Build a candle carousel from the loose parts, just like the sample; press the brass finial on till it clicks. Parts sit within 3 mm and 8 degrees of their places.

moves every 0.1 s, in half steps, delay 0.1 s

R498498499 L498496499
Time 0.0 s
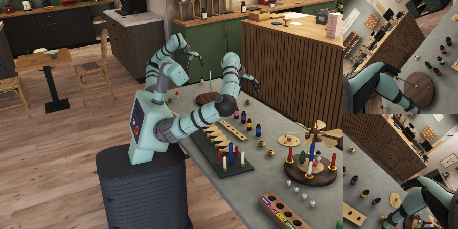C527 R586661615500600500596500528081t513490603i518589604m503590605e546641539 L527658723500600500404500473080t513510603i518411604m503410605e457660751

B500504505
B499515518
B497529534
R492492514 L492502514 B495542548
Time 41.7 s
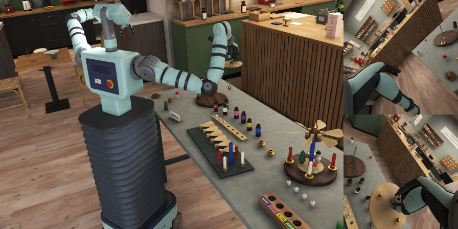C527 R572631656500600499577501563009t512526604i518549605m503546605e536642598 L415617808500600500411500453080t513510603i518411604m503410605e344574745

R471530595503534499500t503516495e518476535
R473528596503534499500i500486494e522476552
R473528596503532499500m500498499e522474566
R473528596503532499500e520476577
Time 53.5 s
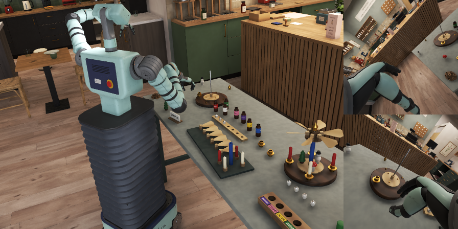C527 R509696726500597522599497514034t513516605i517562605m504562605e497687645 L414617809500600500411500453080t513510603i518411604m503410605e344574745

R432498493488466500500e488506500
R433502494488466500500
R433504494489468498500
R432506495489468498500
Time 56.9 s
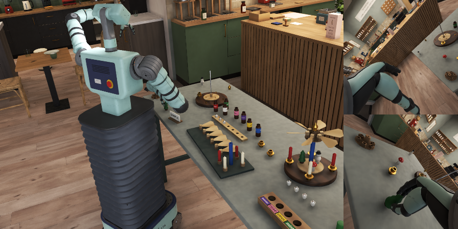C527 R474718723500600500569500573025t513521604i517558605m504559605e500686644 L414617809500600500411500453080t513510603i518411604m503410605e344574745

Rt500500501i500499501m500499501
Rt500505500i500496500m500496500
Rm500495500
Rt500505500i501494500m500495500
Rt500504500m500495500
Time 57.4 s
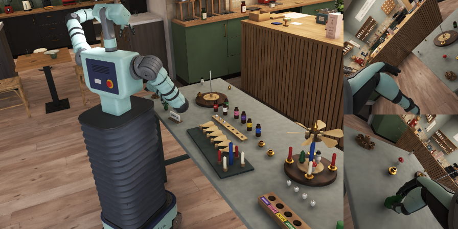C527 R474718723500600500569500573017t513525604i517555605m504555605e500686644 L414617809500600500411500453080t513510603i518411604m503410605e344574745

Rt500504500i500495500m500495500
Rt500499500i500501500m500495500
Rm500495500
Rm500495500
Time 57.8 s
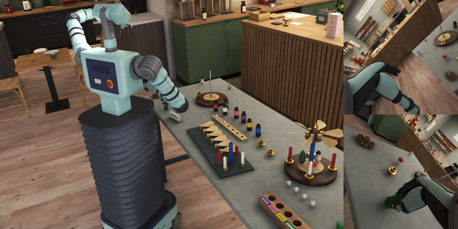C527 R474718723500600500569500573014t513525605i518553606m504550605e500686644 L414617809500600500411500453080t513510603i518411604m503410605e344574745

Rm500495500
Rt500505499i500496499m500500499
Rt500509498i500494499m500500499
Rt500507498
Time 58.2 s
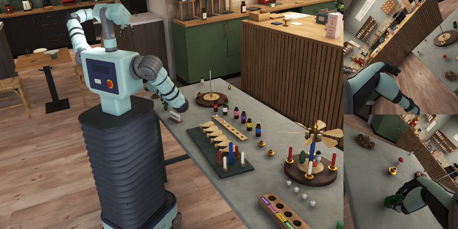C527 R474718723500600500569500573010t513527605i518553606m504546605e500686644 L414617809500600500411500453080t513510603i518411604m503410605e344574745

hold
Rt501505499i499495498
hold
Rt502505499
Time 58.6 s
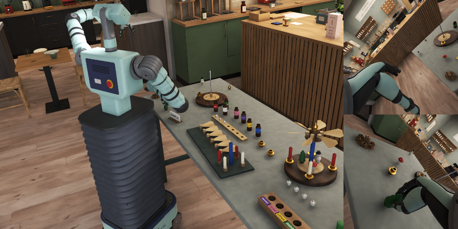C527 R474718723500600500569500573010t512527604i518553606m504546605e500686644 L414617809500600500411500453080t513510603i518411604m503410605e344574745

R500496496
R500484496t502505499
R504470498500502500500
R515456498500506500500
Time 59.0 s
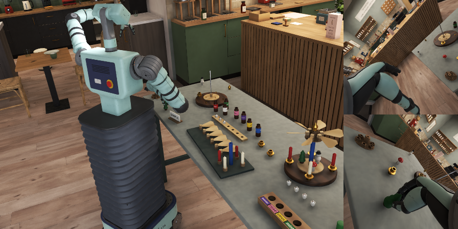C527 R475716723500600500569500573009t513528604i518552605m504546605e499686644 L414617809500600500411500453080t513510603i518411604m503410605e344574745

R530448497500510500500
R553446498500512500500e510494504
R577448498500514500500t501506498i500495499m500499500e525488502
R593456499500514500500t500505499i500496499e532484499
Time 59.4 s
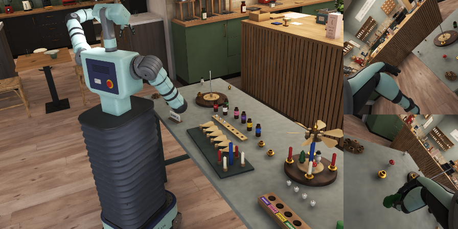C527 R486704723499600500575500566009t513528604i518552605m504546605e501685644 L414617809500600500411500453080t513510603i518411604m503410605e344574745

R598466498501516498500i500495499e538480496
R600472499501516498500t501506498i500494498
R602478500498516499500t501505499
R602482503500516500500t501503499i499496499m500501500
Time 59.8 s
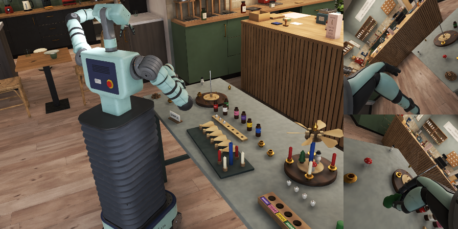C527 R506699724499600500581501558007t512529604i518552605m504545605e509680643 L415617809500600500411500453080t513510603i518411604m503410605e344574745

R602486503501516498500t501503499
R604490504501516498500t501505499i499496499e544464497
R603492505501516498500t501506498i500495498m500499499e542460500
R603496508501516498500t501507498i500494498
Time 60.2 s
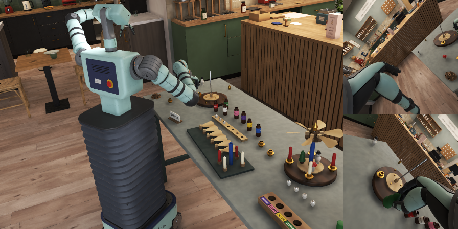C527 R528696726499600500588501548008t513529604i517552605m504546605e518673643 L414617809500600500411500453080t513510603i518411604m503410605e344574745

R602502510501514498500t501508497i500493498
R598510514501514498500t501507498m500499500
R592514520501516498500m500499500
R571518523501512498500t499497503i500501502m500498502
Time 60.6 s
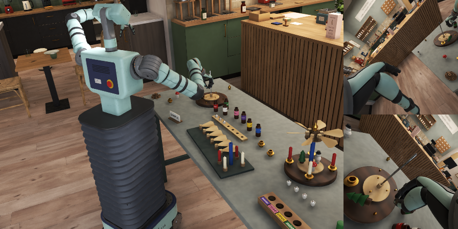C527 R551698729500600500593501537000t514536602i517546604m504545604e523666648 L415617809500600500411500453080t513510603i518411604m503410605e344574745

R534512514501506498500t499498503i500500502
R507504504t499499502i500499501m500497501
Rt500503500i500495500
Ri500497499
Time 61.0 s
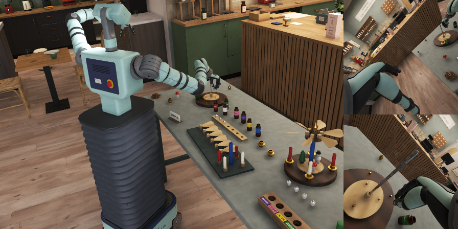C527 R558701732500600500594500533000t513534605i517546605m504543605e523664650 L415617809500600500411500453080t513510603i518411604m503410605e344574745

R499496497t501508497i500495498m500497498
Rt501511496i500494497m500496498 Le495516511
R501498498t500505498i500498499m500498499 Le488530519
Rt500503499m500499500 Le488532519
